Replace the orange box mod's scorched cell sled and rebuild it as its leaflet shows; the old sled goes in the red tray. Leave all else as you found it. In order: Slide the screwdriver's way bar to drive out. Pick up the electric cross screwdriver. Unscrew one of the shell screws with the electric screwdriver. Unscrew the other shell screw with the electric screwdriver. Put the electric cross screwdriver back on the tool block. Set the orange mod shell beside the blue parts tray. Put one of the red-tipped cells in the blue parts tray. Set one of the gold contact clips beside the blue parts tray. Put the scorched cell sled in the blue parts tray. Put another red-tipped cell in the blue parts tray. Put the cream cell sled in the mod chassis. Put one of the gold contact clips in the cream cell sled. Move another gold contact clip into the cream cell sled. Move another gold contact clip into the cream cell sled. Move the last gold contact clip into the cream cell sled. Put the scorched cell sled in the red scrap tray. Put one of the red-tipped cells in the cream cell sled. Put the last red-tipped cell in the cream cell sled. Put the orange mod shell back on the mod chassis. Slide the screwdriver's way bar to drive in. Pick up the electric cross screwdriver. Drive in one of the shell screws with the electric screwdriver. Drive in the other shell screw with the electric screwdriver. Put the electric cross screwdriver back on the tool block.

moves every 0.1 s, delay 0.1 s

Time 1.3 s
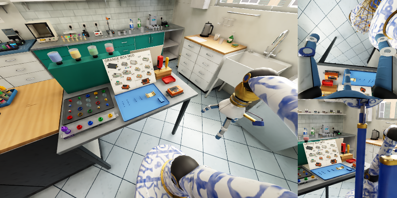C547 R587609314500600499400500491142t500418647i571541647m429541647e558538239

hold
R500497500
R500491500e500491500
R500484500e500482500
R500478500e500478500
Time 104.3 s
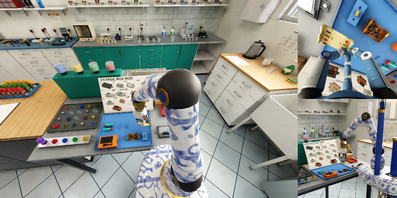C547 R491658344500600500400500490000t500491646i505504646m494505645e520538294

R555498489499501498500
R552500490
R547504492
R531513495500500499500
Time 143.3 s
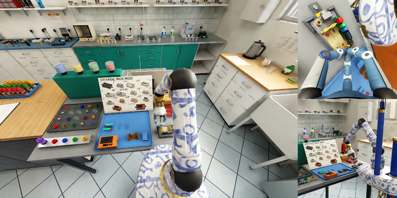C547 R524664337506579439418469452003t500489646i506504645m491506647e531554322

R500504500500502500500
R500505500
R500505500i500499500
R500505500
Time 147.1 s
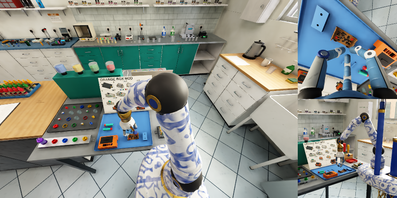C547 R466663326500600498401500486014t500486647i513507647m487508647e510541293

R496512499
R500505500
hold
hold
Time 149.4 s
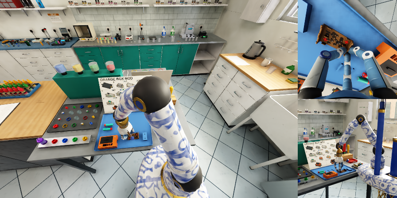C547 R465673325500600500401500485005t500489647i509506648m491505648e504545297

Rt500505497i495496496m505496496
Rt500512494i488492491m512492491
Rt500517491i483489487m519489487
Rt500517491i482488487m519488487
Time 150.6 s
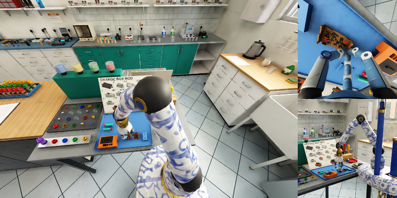C547 R465671325500600500401500485000t500491646i506504646m494504646e505544296

R510468507i484487487m517487487
R524476518
R537488528500501499500
R544496534
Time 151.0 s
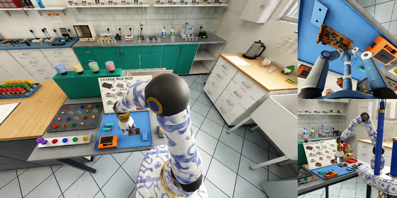C547 R470659329499600500401499485000t500491646i506504646m494504646e513539292

R547499535500501499500e513499507
R548499535
R547499536500501499500
R548500536500502499500
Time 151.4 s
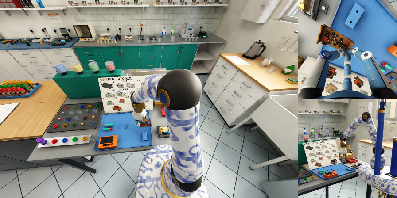C547 R492658346500600499401500487000t500490646i506504646m494504646e522539296

R548500536
R547499535501501499500m516487487
R547499535501501499500
R547499535
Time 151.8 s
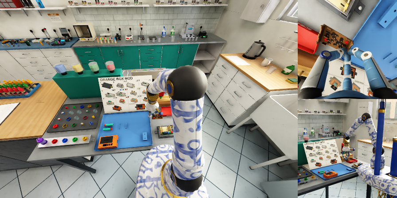C547 R513658362500600499401500489000t500490646i506504646m494504646e528541304

R546500534500502500500
R541505530i485486488m516486488
R534511525501501499500
R520514515
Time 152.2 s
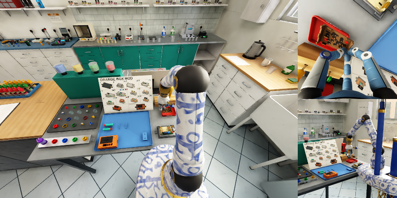C547 R532659376500600499400500491000t500490646i506504646m494503646e534547314

R507514506
R501509500
R500503499
hold
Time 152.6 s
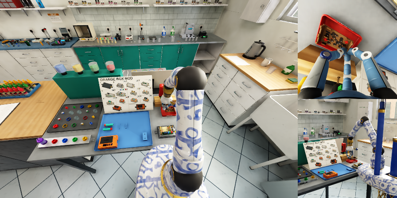C547 R536664378501600499400501491000t500490646i506503646m494503646e535549317

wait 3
Rt500517490i485486488m515486488
hold
hold
R500501500
R501503500
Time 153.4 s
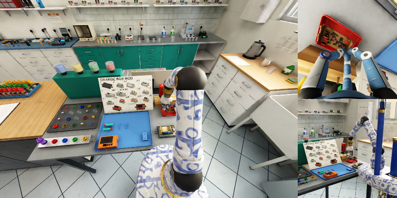C547 R536664378501600500400501491000t500490647i506503646m494503646e535549316

R501505500
R501505499
R502505499501500499500
R502504500
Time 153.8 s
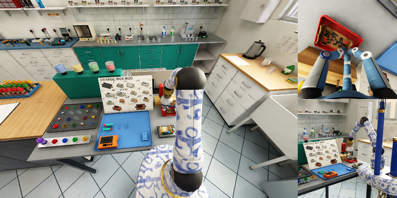C547 R536666378501600500400501491000t500490647i506503646m494503646e535550317

R501504500t500518489i486486488m514486488
R500505500
R500505500
R500505500
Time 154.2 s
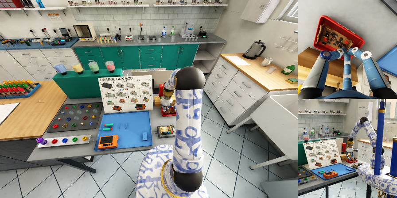C547 R537668378502600500400502491000t500490646i506503646m494503646e534550318

R500505499
R500505499
R500505500
R500505500i487486489
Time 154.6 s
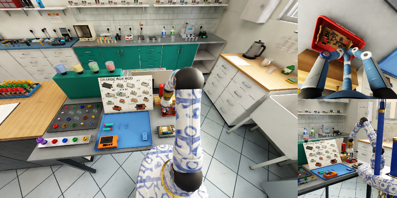C547 R537671378502600500400502491000t500490646i506503646m494503646e534551320

R500505500
R500505500
R501505500
R501505500e497502503
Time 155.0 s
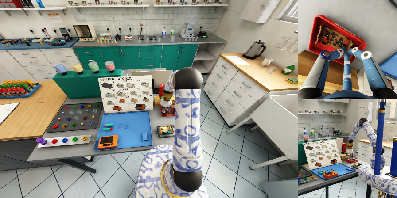C547 R537673378502600500400502491000t500490646i506503646m494503646e535552321

R500500500
hold
R500500500m513486489
hold
hold
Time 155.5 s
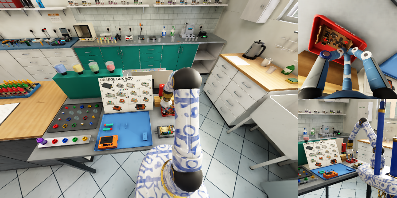C547 R537673378502600500400502491000t500490646i506503646m494503646e534553321

hold
Rt500516491i489490491m512490491
R500499500t500507497i495495497m505495497
R500498500t500499500i501500500m499500500
Rt500499500i501500500m499500500
Rt500499499i502500499m499500499
R501498500t500499499i502501499m498501499
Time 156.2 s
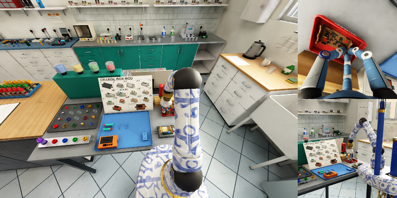C547 R536673378502600500400502491004t500487647i507504647m493504647e534552321

Rt500496500i504502500m495502500
R500497499t500489499i512507500m488507500
R500489499t500485500i515509501m485509501
R499479500500501500500t500489500
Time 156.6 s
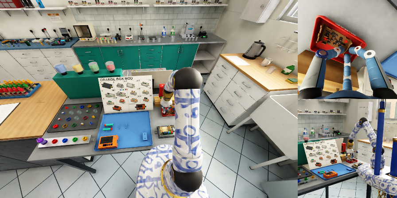C547 R537671378502600500400502491024t500477646i517510646m484509646e534551319

R495467499500503500500
R487460497500505500500t500499500
R468471492500512501500
R450488487500519501500
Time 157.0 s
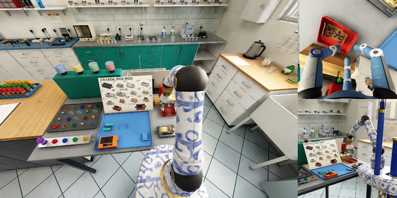C547 R532657377502600501400502498039t500472646i524514647m477513647e533546313

R442498485500523501500
R441500485500524501500
R441501485500524501500
R441501485500523501500
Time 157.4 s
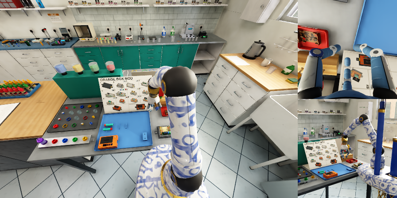C547 R504656370501600501407501536039t500472646i524514647m477514647e520544306

R442500485500523502500
R442500485500524502500
R442500484500524501500
R441500484500523501500
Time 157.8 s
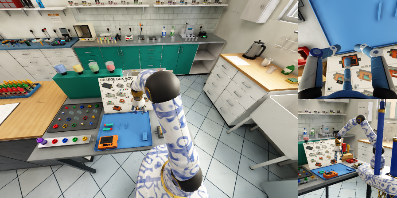C547 R482656364500600501423500563039t500472646i524514647m477514647e511545304

R441501485501523502500
R442501485501523502500
R442500485500523502500
R442500485500524501500
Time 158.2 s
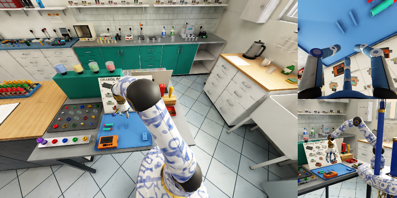C547 R456657357500600502449498586039t500472646i524514647m477514647e498550301

R442500485500524501500
R444502485501522502500
R455511488501518502500
R467521491500514501500
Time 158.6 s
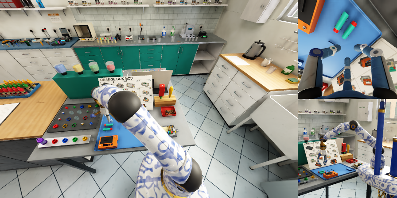C547 R431657351500600503481497598039t500472646i524514647m477514647e485558298

R482523496500508501500
R495519499
R501511501
R501504501
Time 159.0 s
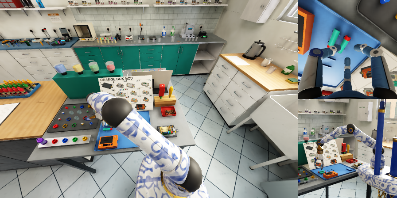C547 R424666349500600503491497600039t500472646i524514647m477514647e477566298

hold
hold
hold
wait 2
R501505499
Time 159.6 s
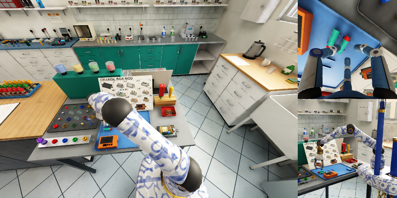C547 R424667349499600503490497599039t500472646i524514647m477514647e477566298

R502510498500499500500
R501511498
R501510498
R500508499
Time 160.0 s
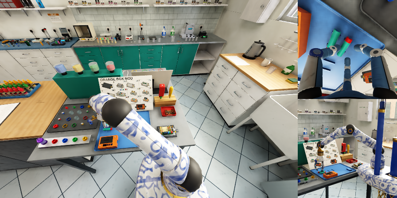C547 R425671349500600503490497599039t500472646i524514647m477514647e476567298

R500506500
R500504500
hold
hold
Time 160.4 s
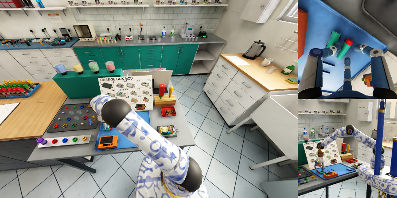C547 R425673349500600503490497599039t500472646i524514647m477514647e476568299

hold
Rt500505500i495497500m504497500
hold
Rm505497500
Rt500505500i495497500m505497500
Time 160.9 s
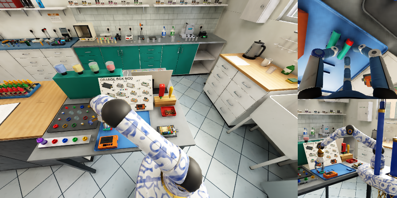C547 R425673349499600503490497599030t500477646i520511647m480511647e476568299

Ri495497500m505498500
Rt500502500i495497500m505497500
Rt500499500i495497500m505497500
Ri495497500m505497500
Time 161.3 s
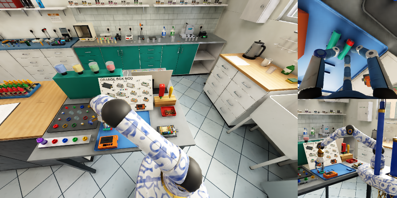C547 R425673348499600503490497599021t500479647i515509647m485509647e476568299

Ri495497500m505497500
Ri495497500m505497500
Ri495497499m505497499
Ri494496499m506497499
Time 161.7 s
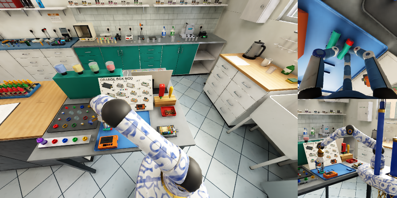C547 R425673349499600503490497599014t500476647i509506647m491506647e476568299

Ri494496499m506496499
Rt500503499i497498499m502498499
Rt500508497i493495495m507495495
Rt500512495i488493491m511493491
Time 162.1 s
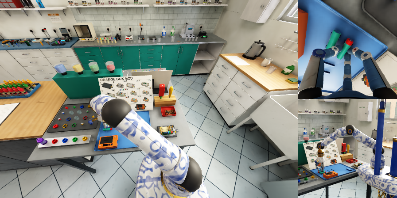C547 R425673349499600503490497599010t500477647i507504647m493504647e476568299

Rt500513495i487492491m513492491
Ri487492491
hold
hold
R500494500
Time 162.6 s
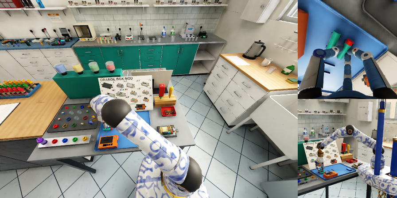C547 R425673348499600503490497599008t500478646i506504646m494504646e476568299

R501488500
R501482500
R502477500
R510472499499500500500e510485493
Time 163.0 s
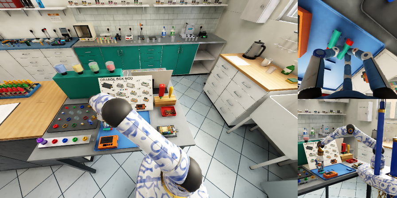C547 R425669349499600503490497599008t500478646i506505646m494504646e477566298

R523470498497500500500
R540480497494500501500
R555493496492500501500
R562499496491500501500
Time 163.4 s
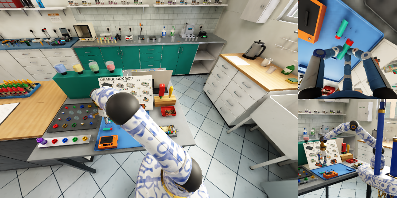C547 R438657347498600497490503599008t500478646i506505646m494504646e489554297

R562500496491500501500
R562500495491500500500
R562501495491500500500
R563501495491499501500
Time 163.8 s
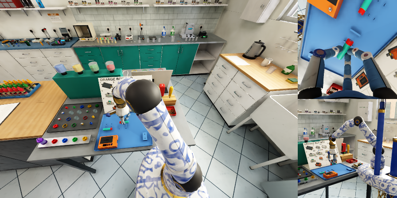C547 R465657345496599484489515598008t500478646i505505646m494504646e503546299

R563500496491499501500
R563500496491500500500
R563501495491500500500e519497508
R563501495491500501500e517499509
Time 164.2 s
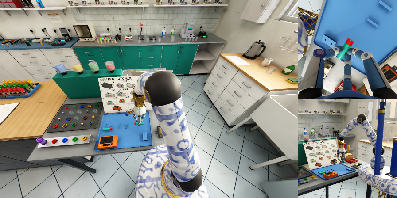C547 R492657342494596472488527596008t500478646i505505646m494505646e514543302

R563501496491500501500
R563501496491500500500
R561502495491499500500
R553508495492499500500
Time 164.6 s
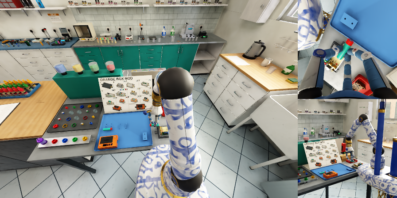C547 R515658340492592461488538592008t500478646i505505646m494505646e520543305

R542515497494500500500
R524518499
R509516500499499499500
R501509500
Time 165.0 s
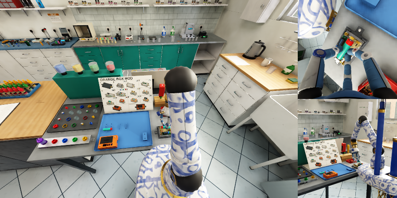C547 R533664338491588453487545588008t500478646i505505646m494505646e525549315

R500503500
hold
hold
hold
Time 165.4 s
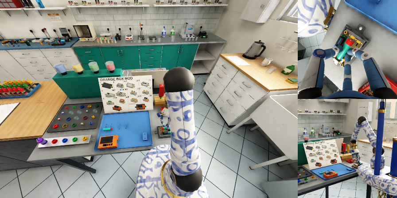C547 R533665338492588453487546588008t500478646i505505646m494505646e525549315

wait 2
R500501500
R500502500
R499503500
R499504500500499499500
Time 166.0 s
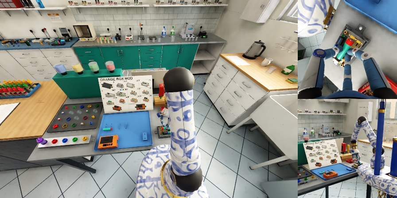C547 R533666338492588453487546588008t500478646i505505646m494505646e525549316

R500505500500499497500
R500505500500500495500
R499505500501500493500
R498505500501500492500
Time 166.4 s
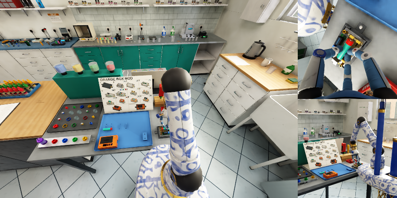C547 R533668338496588453488546588008t500478646i505505646m494505646e523550317

R498503500501500493500
hold
R501500500500500501500
R501500500
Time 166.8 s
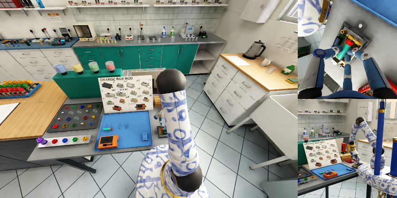C547 R533669338504589454492546588008t500478647i506504646m494504646e520551316

hold
hold
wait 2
R500499500t500508497i491494495m509494495
Rt500502499i497498498m503498498
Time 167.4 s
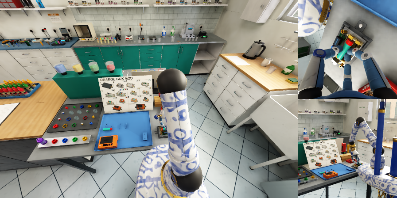C547 R533669338503589454491546588008t500478647i505504646m494504646e520551316

R500499500t500499500i501500500m499500500
R500497501t500498500i501501500m499501500
R500490502t500497500i502502500m498502500
R498482503t500493500i511506500m489507500
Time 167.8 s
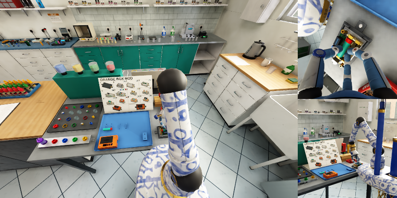C547 R533669338502589454491546588010t500478646i507505647m493504646e520551316

R490474504501500500500t500490500i516509500m484509500
R479471504503500500500t500493500
R461480501506500500500t500498500i509505500
R446492499509500500500t500502500
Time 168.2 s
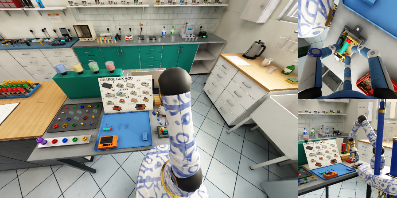C547 R528659340503590456491544589036t500468647i520512646m480512646e520546309

R439498499510500501500t500504500
R438499499510500502500t500504500i501500500m499500500
R438500499510500502500
R438500499510500501500
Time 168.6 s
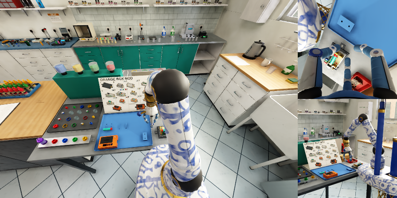C547 R500657340502596471491529595039t500472647i523514646m476514646e513542299

R438499499510500501500
R438499499511500502500
R438500499511500502500
R437500499510500502500e473508489
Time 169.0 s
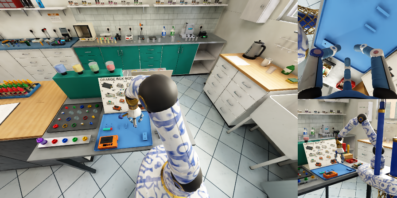C547 R473657340502599487490513599039t500473647i524514646m476514646e504544294

R437500499510500502500
R438500499511499502500
R439500499511499501500
R440502499510500501500
